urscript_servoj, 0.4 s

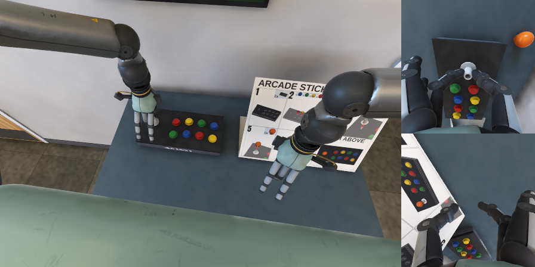R joints 102 47 -115 137 -72 -6 18, 357 -200 924, 0 1 -100, -94 35 0, 37, tips 0 -28 145, 23 98 133, 0 26 146, -23 98 133. L joints 104 41 -125 107 -62 3 -28, 497 243 888, -1 0 -100, 100 -1 -1, 12, tips 0 15 144, 23 -89 139, 0 -14 146, -23 -88 140. Torso joints 765. Base. Head 8 60. Camera 121 9 1475, 49 7 -87, 14 -99 0
servoj([1.7811, 0.8169, -2.0071, 2.3911, -1.2642, -0.1109, 0.3138]) # right
rq_move(181) # right
set_thumb([0.000, -0.028, 0.145]) # right
set_index([0.023, 0.098, 0.133]) # right
set_middle([0.000, 0.026, 0.146]) # right
set_ring([-0.023, 0.098, 0.133]) # right
servoj([1.8118, 0.7216, -2.1838, 1.8629, -1.0888, 0.0501, -0.4852]) # left
rq_move(231) # left
set_thumb([0.000, 0.015, 0.144]) # left
set_index([0.023, -0.089, 0.139]) # left
set_middle([0.000, -0.014, 0.146]) # left
set_ring([-0.023, -0.088, 0.140]) # left
set_torso([0.765])
set_base([0.000, 0.000, 0.0000])
set_head([0.1388, 1.0447])

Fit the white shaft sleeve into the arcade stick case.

rq_move(180) # right
set_index([0.023, 0.102, 0.130]) # right
set_ring([-0.023, 0.102, 0.129]) # right
servoj([1.7876, 0.7165, -2.1884, 1.8483, -1.0728, 0.0349, -0.4934]) # left
rq_move(255) # left
set_thumb([0.000, 0.012, 0.143]) # left
set_index([0.023, -0.088, 0.139]) # left
set_middle([0.000, -0.008, 0.144]) # left
set_ring([-0.023, -0.087, 0.140]) # left
set_base([0.000, 0.000, 0.0001])
set_head([0.1374, 1.0423])
